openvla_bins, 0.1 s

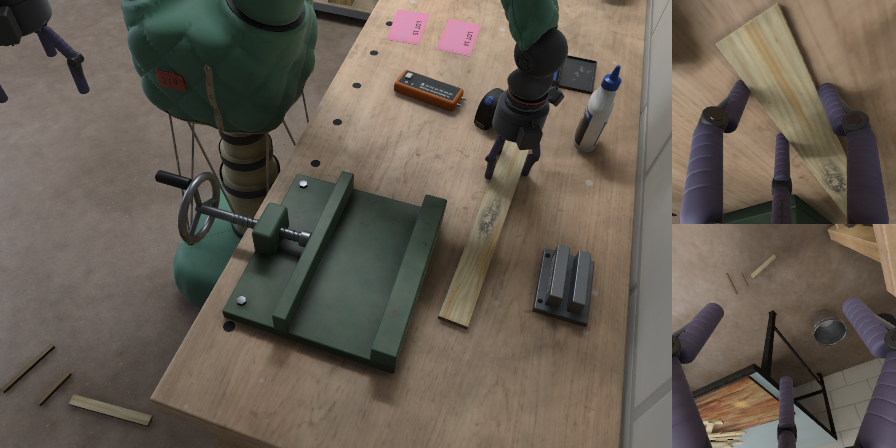R -377 -186 759, 0 61 79, 94 27 -21, 102. L 310 -110 1067, 1 61 79, 91 32 -26, 65. Camera 785, 0 -61 -79

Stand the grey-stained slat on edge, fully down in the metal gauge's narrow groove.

128 128 128 128 128 128 255 128 128 127 128 128 128 137
